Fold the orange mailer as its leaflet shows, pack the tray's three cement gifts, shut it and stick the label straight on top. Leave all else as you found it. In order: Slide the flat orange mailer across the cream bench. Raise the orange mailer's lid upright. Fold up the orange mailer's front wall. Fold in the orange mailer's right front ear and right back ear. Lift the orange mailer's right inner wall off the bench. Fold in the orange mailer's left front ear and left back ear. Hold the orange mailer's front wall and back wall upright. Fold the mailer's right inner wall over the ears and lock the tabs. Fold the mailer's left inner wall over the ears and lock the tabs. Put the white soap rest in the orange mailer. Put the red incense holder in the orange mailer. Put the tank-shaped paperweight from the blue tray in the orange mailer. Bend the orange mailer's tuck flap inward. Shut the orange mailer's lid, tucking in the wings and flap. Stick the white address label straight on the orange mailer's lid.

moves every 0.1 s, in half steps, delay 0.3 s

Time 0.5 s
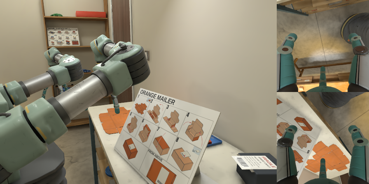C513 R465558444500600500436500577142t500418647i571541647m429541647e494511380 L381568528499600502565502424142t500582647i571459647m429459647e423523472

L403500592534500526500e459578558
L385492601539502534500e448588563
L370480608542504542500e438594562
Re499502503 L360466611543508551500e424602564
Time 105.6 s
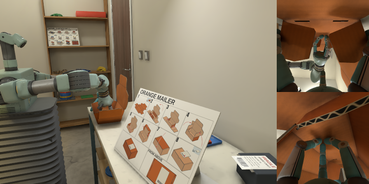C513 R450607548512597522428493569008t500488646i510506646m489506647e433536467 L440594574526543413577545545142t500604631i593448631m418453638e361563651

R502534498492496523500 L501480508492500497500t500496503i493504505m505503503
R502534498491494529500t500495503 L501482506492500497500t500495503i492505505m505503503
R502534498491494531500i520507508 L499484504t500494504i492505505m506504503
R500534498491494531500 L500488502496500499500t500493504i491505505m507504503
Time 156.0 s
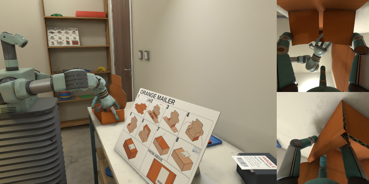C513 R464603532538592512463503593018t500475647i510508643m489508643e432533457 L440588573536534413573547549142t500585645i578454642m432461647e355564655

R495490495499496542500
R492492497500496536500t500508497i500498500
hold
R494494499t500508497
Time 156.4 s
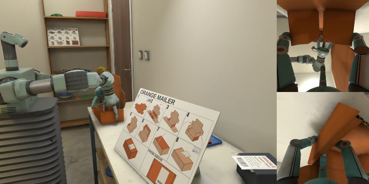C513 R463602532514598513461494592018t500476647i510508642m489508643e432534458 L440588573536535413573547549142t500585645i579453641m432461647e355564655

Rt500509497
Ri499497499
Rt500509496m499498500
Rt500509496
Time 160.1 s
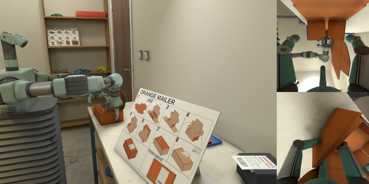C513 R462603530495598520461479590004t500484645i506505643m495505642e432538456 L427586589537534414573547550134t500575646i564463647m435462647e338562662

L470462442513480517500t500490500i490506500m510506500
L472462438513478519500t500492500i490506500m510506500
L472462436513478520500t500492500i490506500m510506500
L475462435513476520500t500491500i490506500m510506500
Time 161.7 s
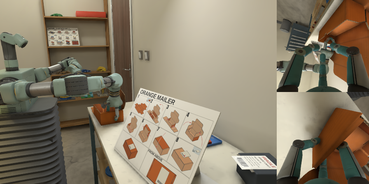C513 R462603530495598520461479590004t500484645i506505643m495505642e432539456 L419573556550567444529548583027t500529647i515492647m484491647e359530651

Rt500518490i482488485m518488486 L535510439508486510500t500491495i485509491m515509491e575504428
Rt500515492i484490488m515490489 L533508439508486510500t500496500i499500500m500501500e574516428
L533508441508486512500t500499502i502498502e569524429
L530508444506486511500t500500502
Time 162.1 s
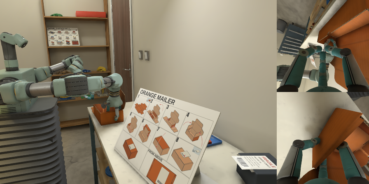C513 R462603530495598520461479590004t500484645i506505643m495505642e432539456 L425575546549573452519545587007t500514646i509495646m491495646e373525640

L529508450507488509500t500497498i494503497m506502497
L526510456505492507500t500498500i501500500m500499501
Rt500517491i483489487m516489488 L525510462505494505500
Rt500515492i484489488m515490489 L525512464
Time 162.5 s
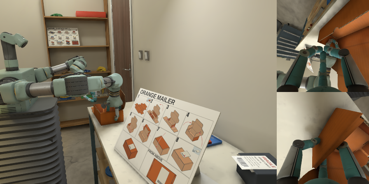C513 R462603530495598520461479590004t500484645i506505643m495505642e432538456 L431577536548578459509542590004t500512646i508495647m492496646e385527628

L526514466502496502500i501499500m499499500
L526516468
L523516472
L521514475
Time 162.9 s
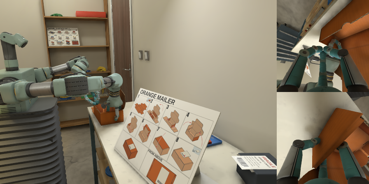C513 R462603530495598521461479590004t500484645i506505643m495505642e432538456 L436579529546581463504539592003t500510646i508496647m492495647e390527618

Rt500518490i482488485m517488486 L521514475
Rt500520489i479486483m520486484 L520512477
Rt500515492i485490488m515490489 L518512481
L515508486e510508479
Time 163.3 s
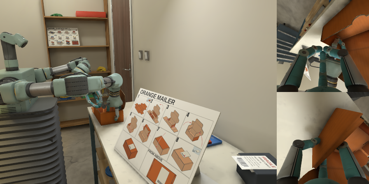C513 R462603530495598521461479590004t500484645i506505643m495505642e432538456 L440582524546581464503539592004t500510646i509495646m491495646e394529612

Rt500516491i483489487m516489488 L508504491e504500489
Rt500515492i485490488m514490489 Le503502492
Rt500516491i483489487m516489488 L498498500
Rt500519490i481487485m518487486
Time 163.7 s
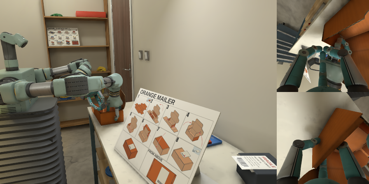C513 R462603530495598521461479590004t500484645i506505643m495505642e432538456 L444585520546581464503539592004t500510646i509495646m491495646e396531609

Rt500515493i485490489m514490490
hold
Rt500516492i484489488m515489489
Rt500518490i481488485m518488486
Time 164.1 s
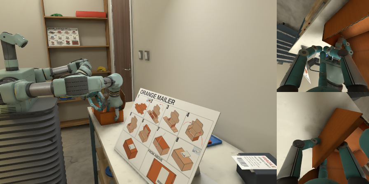C513 R462603530495598521461479590004t500484645i506505643m495505642e432538456 L444585520546581464503539592004t500510646i509495646m491495646e396531608

Rt500520489i480487483m520487484 L497498504
Rt500520488i479486482m520486483
Rt500515492i485490489m514490489
Rt500512494i487491491m512491492
Rt500514493i486490490m513490491
Rt500516491i483489487m516489488
Rt500518490i481487485m518488485
Rt500519489i480487484m518487484 L498498502
R498500502i481487484m518487485 L498502502
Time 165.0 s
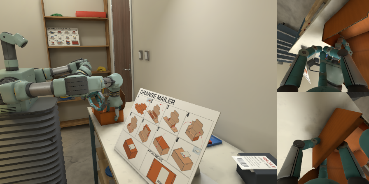C513 R462603530495598521461479590004t500484645i506505643m495505642e432538456 L444585520546581464503539592004t500510646i509495646m491495646e396531608

Rt500516491i484489487m515489488 L498508502
R498502502t500513493i487491490m512491491 L498514500500502500500
Rt500515492i484489488m515489489 L498516500
Rt500518490i481488485m518488486 L498516500
Rt500519489i480487483m519487484 L498514502e504528499
L496514501e504532503
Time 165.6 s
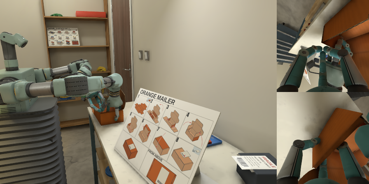C513 R462603530495598521461479590004t500484645i506505643m495505642e432538456 L444587520546581464503539592004t500510646i509495646m491495646e396532608

L496514501t500502501e504532503
R498502502t500519489 L496514501t500504502
L496516499t500505503
Ri479487483 L496514499t500507503
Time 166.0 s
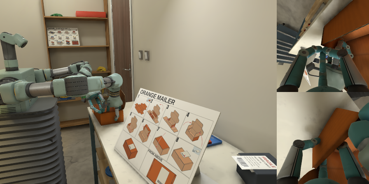C513 R462603530495598521461479590004t500485644i506505643m495505642e432539456 L444589520546581464504539592002t500507645i509495646m491495646e397535608

Rm520487484 Lt500508504
Lt500509505
Lt500510505
Ri479486483 Lt500511505
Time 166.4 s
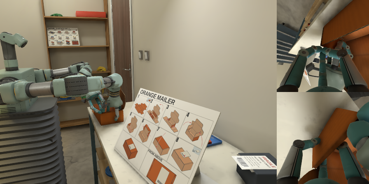C513 R462603530495598520461479590004t500485644i505505643m495505642e432539456 L444589520547581464504539592002t500505644i509494646m491494647e397537609

Lt500512506
Ri480487483m519487484 Lt500513506
Rt500514493i486490489m513490490 Lt500513506
Rt500504499i500498499m499498499 Lt500514506
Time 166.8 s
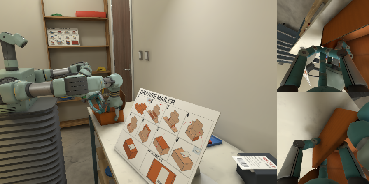C513 R462603530495598520461479590004t500485644i506505643m495505642e432539456 L444589520547581464504539592002t500506644i509494646m491494647e397537609

Rt500497502i510504503m489504504 Lt500515506
Rt500496502i511504503m488504504
Rt500496502i511504503m488504504 Lt500516506
Rt500497501 Lt500516507
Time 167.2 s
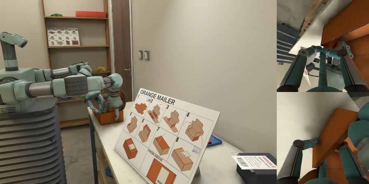C513 R462603530495598520461479590006t500484645i507506643m494506643e432539456 L444589520547581464504539592003t500507645i509495646m491494647e397537609

Rt500499500i502501501m498501500 Lt500517507
Rm501500500 Lt500517507
Rt500501500 Lt500517507
Lt500518507
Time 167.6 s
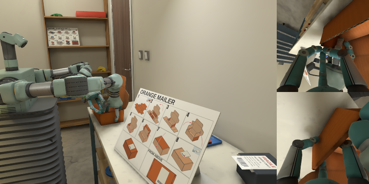C513 R462604530495598521461479590025t500480647i518510646m482510647e432539456 L444589520547581463504539592003t500507645i509495646m491495647e397537609

hold
Lt500519507
hold
Lt500519507
hold
Lt500520507
hold
hold
R497498504
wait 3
Rt500497499i503502500m497502500 L497502504t500524506i503498500m497498500
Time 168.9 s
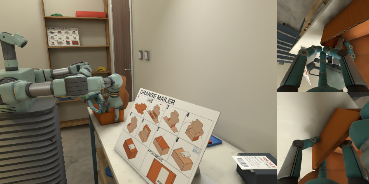C513 R462604530495598521461479590024t500480647i518510647m483510647e432539456 L444589520547580463504540592004t500509646i509495646m491495647e397537609

Rt500487499i509506500m490506500 L495488505t500534504i511494500m489494500
R496496501i509505500 L487472516t500540501i518490500m482490500
R494494501t500493500m493504500 L475460528t500544498i522487500m478487500
R492494501i504500500 L457456547t500544494i524486500m476486500
R489494502 L445450559498502498500t500518497i524486500m476486500
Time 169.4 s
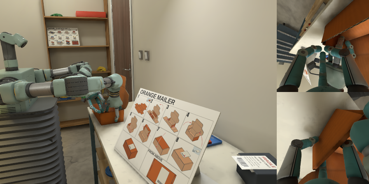C513 R462604530495598521461479590031t500476646i520512647m480512647e432539456 L444588520546581463504539592014t500517647i512493646m488493646e397536609

R487494502 L438458576497506493500t500508501i525486500m475486500
R487492502 L436464588494512489500t500506503i525486500m475486500e435502606
R488488500494500497500 L438472601488518486500t500516502i524486499m476486499e413518627
R486484498489500494500 L436474609487522483500t500521497i524486495m476486495e395532634
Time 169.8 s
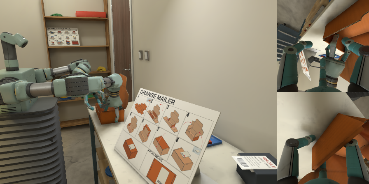C513 R461603530494598521461479590046t500469646i527515647m473516647e432539456 L439581526546581464504539592087t500565643i539478647m461477647e393532615

R481476493480500488500 L435478615485524481500t500524491i523487489m477487489e375540637
R477468490476502486500 L435478615485526479500t500523485i524486484m476486484
R479460490478502488500 L440480613483526479500t500519486i519489485m481489485
R485454491483502491500 L444482610483526479500t500514489
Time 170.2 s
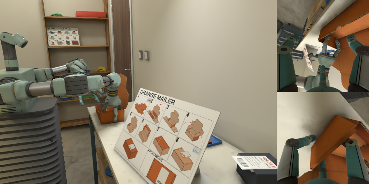C513 R460602530496598518461481590046t500469646i527515647m473516647e432537456 L429576542548575455515543589142t500581646i569460646m431460646e380533635

R491448494 L461496607484528477500t500507494
R497444493 L480510602482530475500
R500452490498500500500 L504526592482532475500
R504462487 L520536583480530474500
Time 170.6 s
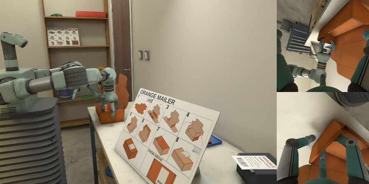C513 R457596529503600506461495592046t500469646i527515647m473516647e431529459 L419572561549565442533548581142t500606630i593447631m407447631e355541656

R505474481 L531542577480532472500e467588502
R508482479 L538548576480532472500e485600493
R505488483 L543548566482528473500
L549544547485522479500
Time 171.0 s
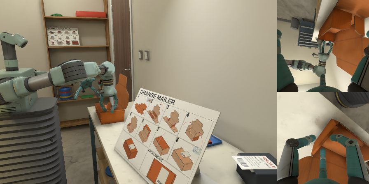C513 R457588527504600504461498592046t500469646i527515647m473516647e430524459 L417576577545551427553550568142t500609627i593447631m407446631e336551663

R499496494 L549534523490514486500
L544526506
L531516497
L517508497
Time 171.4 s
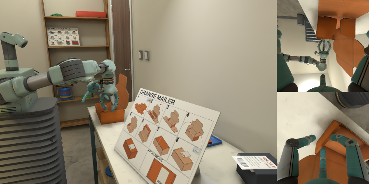C513 R458586525504600504461498592046t500469646i527515647m473516647e429523457 L425583588539537415570548553142t500609627i593447631m407446631e335566662

hold
hold
L498496498
hold
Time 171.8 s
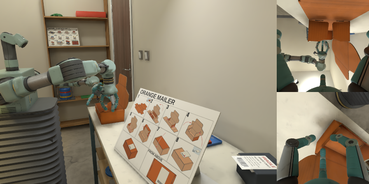C513 R458586525504600504461498592046t500469646i527515647m473516647e429523457 L431587589537534413573547549142t500609627i593447631m407446631e341570659

hold
hold
L499498496
R499498496 L499496494
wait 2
L498498498
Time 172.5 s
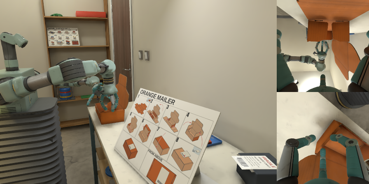C513 R458586525504600504461498592046t500469646i527515647m473516647e429523457 L431587589537534414573547550142t500609627i593447631m407446631e341570659

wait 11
R498496500500502500500 L510498492500502500500
R498496502500504500500 L521498483500506500500
R499498506500506500500 L537498474502510500500
R501498506500508500500 L545500465502512498500
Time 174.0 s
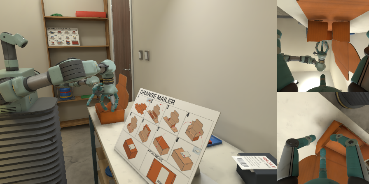C513 R458586524504600504461498592046t500469646i527515647m473516647e429523457 L431587589537534414573547550142t500609627i593447631m407446631e341570659

R501498506500510500500 L542500457
R499498504 L533502449500506500500
L523500449
R498498500500502500500 L516498454500500500500
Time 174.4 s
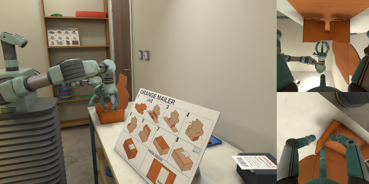C513 R458586525504600504464498593046t500469646i527515647m473516647e429523458 L436587585533534412575547547142t500609627i593447631m407446631e349571656

L510498463
L507498471
hold
hold
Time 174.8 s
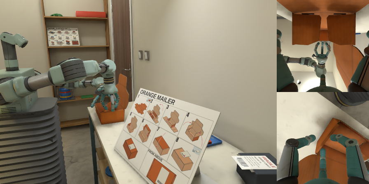C513 R458586526504600504467498594046t500469646i527515647m473516647e429523459 L441588578531534411576547544142t500609627i593447631m407446631e356572652

hold
hold
Lt500492507i492505506m508505506
Lt500488510i489506509m511507509
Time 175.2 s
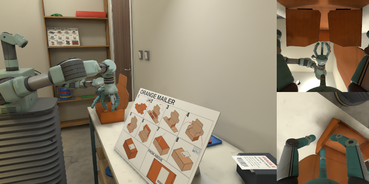C513 R459586526504600503467498594046t500469646i527515647m473516647e429523459 L442588574531534411576547545142t500609627i593447631m407446631e358572651

Li489506508m511506508
Lt500486510i492505506m508505506
Lt500500499i497502502m506503505
Lt500502498m505503503
Lt500498501i497502502m501501501
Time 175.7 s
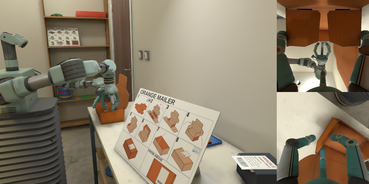C513 R459586526504600503467498594046t500469646i527515647m473516647e429523459 L442588574531534411576547545142t500599636i583451638m417452639e358572651

Lt500485508i483510508m515508506
Lt500473511i468519511m530517508
Lt500468510i458526510m541524507
Lt500477507i469522507m528517504
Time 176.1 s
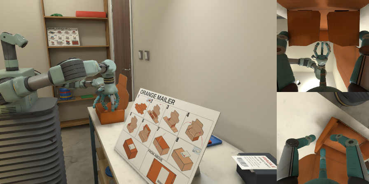C513 R459586526504600503467498594046t500469646i527515647m473516647e429523459 L442588574531534411576547545142t500597637i581453639m422455642e358572651

Lt500475509i477525508m514508503
Lt500483507i492523506m492495502
Lt499487505i499520504m483490500
Lt499490504i501517504m481489498
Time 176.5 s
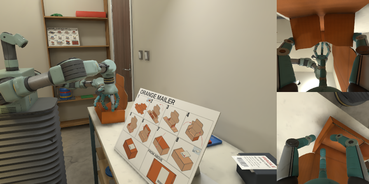C513 R459586526504600503467498594046t500469646i527515647m473516647e429523459 L442588574531534411576547545125t500587643i563452645m460477651e358572651

Lt499492503i499512503m484491497
Lt499494503i497508503m487493497
R499498492 Lt499495502i495506503m491494497
R502498486 Lt500495502i495505503m493496497
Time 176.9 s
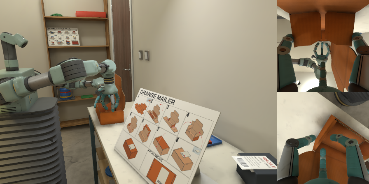C513 R459586526504600503467498594046t500469646i527515647m473516647e429523459 L442588574531534411576547545142t500587644i574456644m444468651e358572651

R506500479 Lt500495502
R508502475 Lt500496502i496504503m497498499
R505508481 Lm498499499
R502516488 Li496504502m498499499
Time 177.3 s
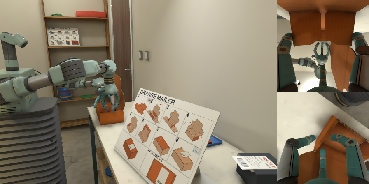C513 R459586525504600503467498594046t500469646i527515647m473516647e429523458 L442588574531534411576547545142t500588644i575455644m433461648e358572651

R499520496
R498520498
R500520498
R501524496i500501501
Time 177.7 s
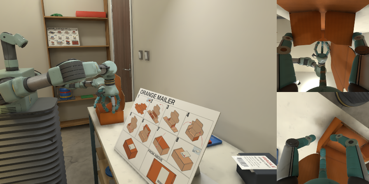C513 R460588522504600503467498594046t500469646i527515647m473516647e429524456 L442588574531534411576547545142t500588644i575455644m430460647e358572651

R503526496
R503526496 Li497503502
R503526496i501501503
Ri501502503
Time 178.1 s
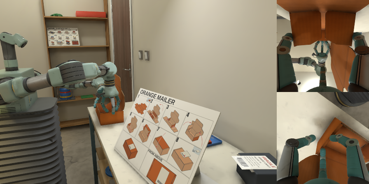C513 R460589522503600504467497594045t500469646i526515645m473516647e429525455 L442588574531534411576546545142t500588644i575455644m429459646e358572651

Ri501502504 L500498498
hold
hold
R501514496t500508500i496499502m507496500 L501498496t500498501i498502501
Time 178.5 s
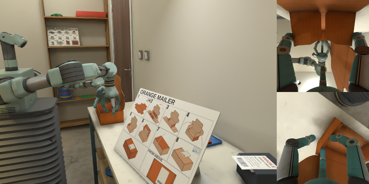C513 R460590523503600505467496594045t500469646i526514644m473515646e430525455 L442588574531534411576546545142t500588644i575455644m429459646e358572651

R499502496t500512500i492496502m510494500e499492506 L501498494t500501500i499500500
R494484497497502495500t500512500m511494500 L501498492t500501499i501499499m499499500
R492468501499502496500t500512500i491495501m511494500 L502498488500502500500t500502498i502499498m497498498
R483460517503488496500t500505500i490494500m505497500 L500498486t500503498i504498498m496498498
R475460538509472495500t500505500i495497500m505497500 L498498486t500506496i507497495m491495494
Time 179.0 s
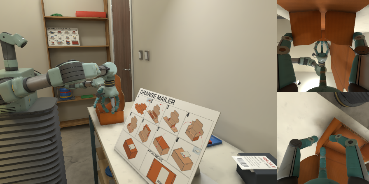C513 R459589522502600504467497594033t500478647i523513646m479512647e429525456 L442588574531534411576547545142t500590643i575455643m429459646e358572651

R469472562513450494500i495497500m504498500 L498498487t500512490i513494490m485491488
R469486576515438495500t500502499i497499498m503498498 L500498490500502500500t500517485i517492487m479488484
R472502576513438494500t500508497i490494495m510494495 L502500490t500513489i513493490
R478518567513448496500t500502499i498499499m503499499 Li507496494
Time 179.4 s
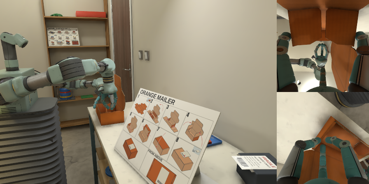C513 R457584526504600507459496591014t500486647i514508647m487507647e429521456 L443588572530534411577547544142t500594640i581452640m423456643e359573650

R485538552509464495500t500505498i494497497m506497497 L494502509
R492556537507478497500t500496502i503502503m496502503 L487504528
R496570526m496502502 L481506550502500500500
R499576520 L477506561504500501500
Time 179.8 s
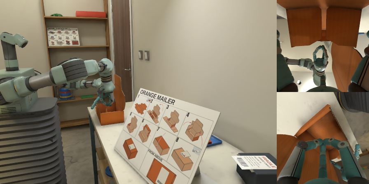C513 R453585539503599515431491572002t500491645i508505644m493504645e430523462 L443589571530534411577547543142t500609627i595445629m405445629e360573649

R500576514 L476500569517500505500
R500570512 L473492572533500510500
R499556506 L473482574552502517500
R498542502 L471476574563502521500
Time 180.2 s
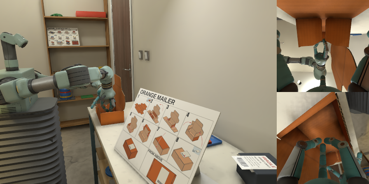C513 R453597544503598517426491567008t500488647i511506647m490506646e432530465 L441590579529535411577547544142t500610627i594445629m405445629e356572652

R498532498 L476476567563500521500
R498528498 L480480555554498517500
R498522498 L488486534534498512500
R498526498
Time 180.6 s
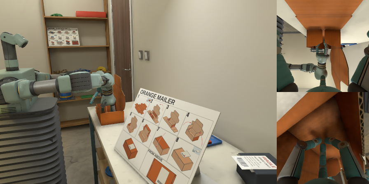C513 R453606545503598517426490567009t500487647i511506647m489506647e433537467 L436589592524561425573539556142t500610627i594445629m405445629e354560656

R498526500i500499500 L499498506
L502500500502502500500
Ri502499501
Rt500497502
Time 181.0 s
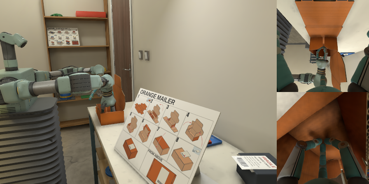C513 R453607545504598518426491567008t500489646i510507646m489506647e433538467 L434587598521576438570532563142t500610627i594445629m405445629e355550656

Rt500496503i503499502
Rt500498501i500498500m503498498
Rt500502499i496496498m507496496
Rt500503499i494495497m509495496
Rt500504499i494495497m508495496 L500500500
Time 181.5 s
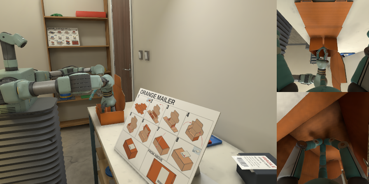C513 R453608545504598518426491567006t500490645i508506645m489506647e433538467 L434587598520576439571532563142t500610627i594445629m405445629e356549656

Rt500504499i493495496m509495495
L500498502
Ri495496497m507496496
Rt500502500m507497496 L500498500
Rm506497496
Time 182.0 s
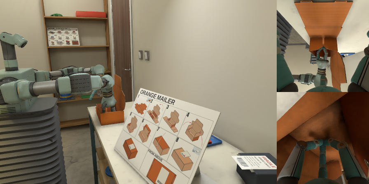C513 R453608545504598518426491567000t500493643i506504643m494503644e433539468 L434587598520576439571532563142t500610627i594445629m405445629e356549656

Ri496497498
Rm506497497 Lt500498501i500500501m501500501
Lt500492507i494504506m506504506
Lt500483514i485509513m515509513
Lt500476516i479512515m521512515
Lt500480513i482511512m519511513
Lm512507507
